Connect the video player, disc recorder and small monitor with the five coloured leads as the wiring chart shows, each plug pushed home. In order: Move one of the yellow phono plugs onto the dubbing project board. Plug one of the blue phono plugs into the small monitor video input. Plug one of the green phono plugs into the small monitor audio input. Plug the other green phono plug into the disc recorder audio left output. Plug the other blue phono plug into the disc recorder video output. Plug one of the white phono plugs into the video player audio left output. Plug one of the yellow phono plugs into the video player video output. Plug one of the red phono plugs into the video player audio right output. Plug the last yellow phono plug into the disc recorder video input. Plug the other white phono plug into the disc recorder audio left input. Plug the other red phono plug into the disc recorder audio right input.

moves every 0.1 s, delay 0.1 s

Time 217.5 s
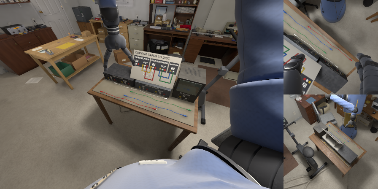C548 R464578386500600500403500477152t500408677i515590678m485590678e569468361

R499499499
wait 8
Rt500501500i500499500m500499500
R498499504500502500500t500509500i500491500m500491500
R496499512500504500500t500512500i500488500m500488500
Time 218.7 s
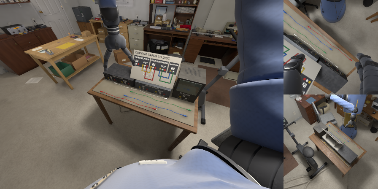C548 R464578386500600500403500477152t500408677i515590678m485590678e569468361

R493499524500506500500t500511499i500489499m500489499e485493497
R491499534501508500500t500508499i500490499m500490499e479490495
R490497538501510500500t500506500i500489500m500489500e479500501
R491498537501510500500t500506500i500488500m500488500e481508506
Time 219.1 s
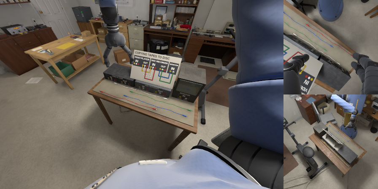C548 R461578396500600500401500486130t500423676i515575678m485575678e563466360

R494499529501507500500t500506500i500488500m500488500
R496499517501504500500t500507500i500488500m500488500
R498498507501502500500t500508500i500488500m500488500
R499498500t500509500i500488500m500488500
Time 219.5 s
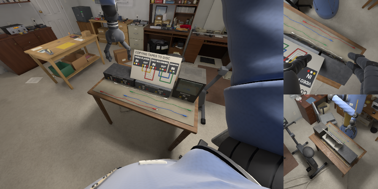C548 R459578409500600499400500497107t500430677i515560678m485560678e557468362

Rt500509500i500488497m500488497
Rt500509500i500488491m500488491
Rt500510500i500487485m500487485
Rt500510500i500488486m500488486
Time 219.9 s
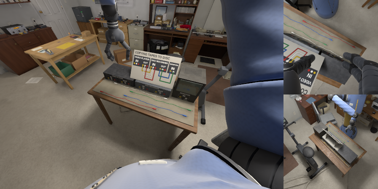C548 R459578410500600500400500498080t500441677i515544674m485544674e557468362

R498498498t500511494i500489491m500489491
Rt500512489i500490497m500490497
Rt500512484i500494499m500494499
Rt500512488i500495500m500495500
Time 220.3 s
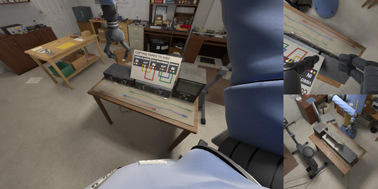C548 R458577410500600500400500498050t500456671i515529660m485529660e556468362

Rt500509493i500495500m500495500
Rt500507498
Rt500505500
R499497498t500505500
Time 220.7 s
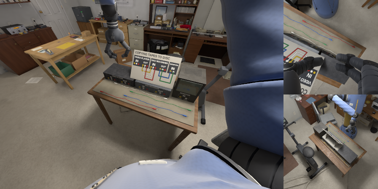C548 R458577410500600500400500498031t500469659i515523660m485523660e556468362

R499493498e499496501
R499485498t500505498i500497498m500497498e499488502
R499478498t500501500i500499500m500499500e499482502
R499474498t500503499i500497499m500497499e499480501
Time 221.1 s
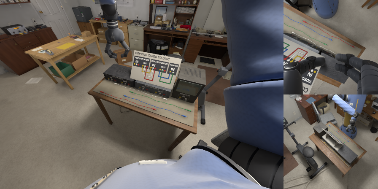C548 R458577410500600500400500498024t500475658i515521660m485521660e556467362

R499474499t500501501i500501501m500501501e498480500
R499477499e498482501
R499481498e499484502
R499480499e499483502
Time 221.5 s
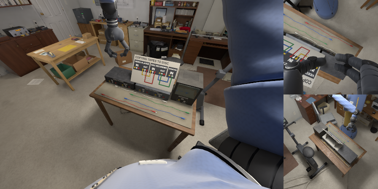C548 R458576410500600500400500498021t500477659i515520660m485520660e556467361

R499479499e499482502
R499478498e499482502
R499481498e499483502
R499487498e499487504
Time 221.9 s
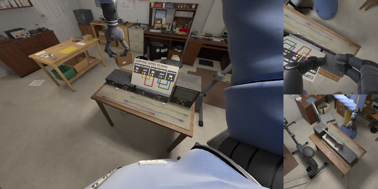C548 R458576410500600500400500498022t500477659i515521660m485521660e556467361

Re499496504
hold
hold
hold
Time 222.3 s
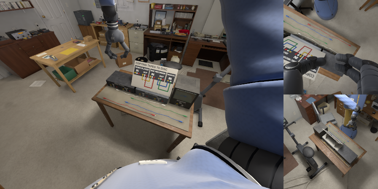C548 R458578410500600500400500498022t500477659i515521660m485521660e556468362

hold
B500501500
B502504497
B505510493
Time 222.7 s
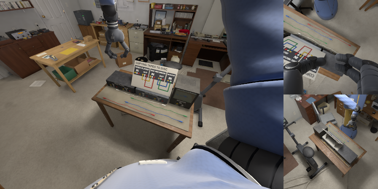C548 R458578409500600500400500498022t500477659i515521660m485521660e556468362

B507517489
B510523486
B513529482
B516534478
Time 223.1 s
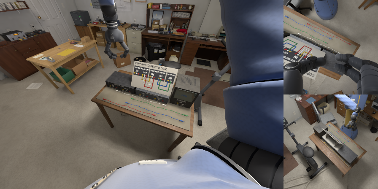C548 R457578410500600500400500498022t500477659i515521660m485521660e555468362

B518540474
B520545471
B523549469
B525553466
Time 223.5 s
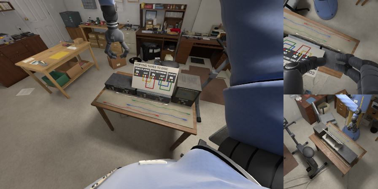C548 R458578410500600500400500498022t500477659i515521660m485521660e555468362

B527557464
B528560462
B529561461
B529562460
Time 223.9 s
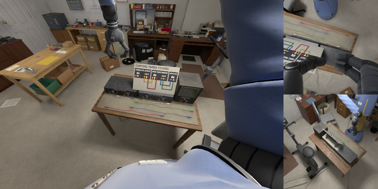C548 R458578410500600500400500498022t500477659i515521660m485521660e556468362

B530564459
B531564459
B530563459
B529562460
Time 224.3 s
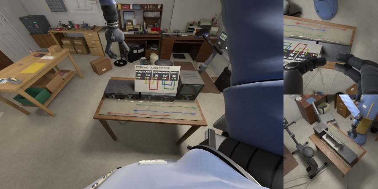C548 R458577410500600500400500498022t500477659i515521660m485521660e556468362

B528560462
B527558463
B526556464
B525552467
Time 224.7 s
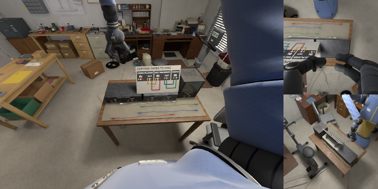C548 R459578410500600500400500498022t500477659i515521660m485521660e557468362

B522547470
B520543472
B517538476
B515532480
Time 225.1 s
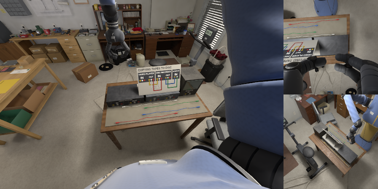C548 R459578410500600500400500498022t500477659i515521660m485521660e558468362

B512526483
B509521486
B506514491
B504508495
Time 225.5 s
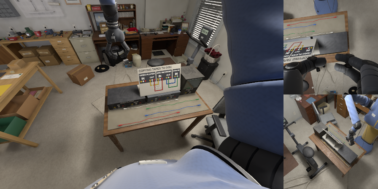C548 R459578409500600500400500498022t500477659i515521660m485521660e558468362

hold
hold
hold
hold
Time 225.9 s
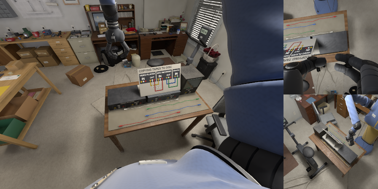C548 R459578409500600500400500498022t500477659i515521660m485521660e557468362

hold
R496506503
R494515508
R491528516
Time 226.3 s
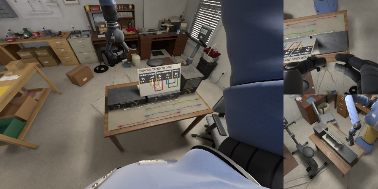C548 R458579410500600500400500498022t500477659i515521660m485521660e556469363

R487538522
R485544525e475531517
R484546527e473532516
R484546527e473535516
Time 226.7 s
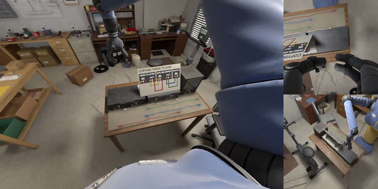C548 R453595420500600499400500498022t500477659i515521660m485521660e547479369

R485547526e473537515
R485547526e472539514
R485546527e471540512
R485546527e469542510
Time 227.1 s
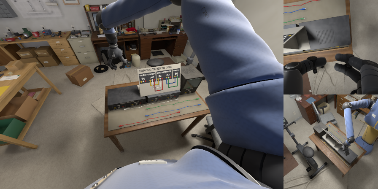C548 R446616432501600499400501498022t500477659i515521660m485521660e535494375

R485546527e468546509
R485544526e471552509
R486541524e472554507
R490531518e477545504
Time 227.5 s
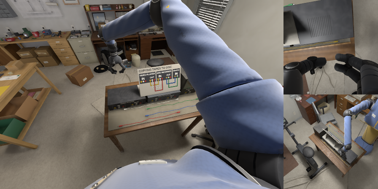C548 R440637445500600499400500498022t500477659i515521660m485521660e521513378

R494519511e485533502
R497507504e491519501
R499501499e494509500
Re495507500
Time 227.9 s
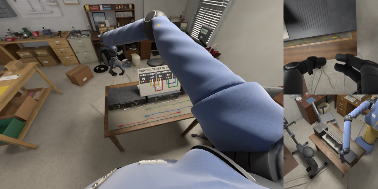C548 R437647451500600499400500498022t500477659i515521660m485521660e516526379

hold
hold
Rt500496500i500505500m500505500
Rt500488500i500513500m500513500
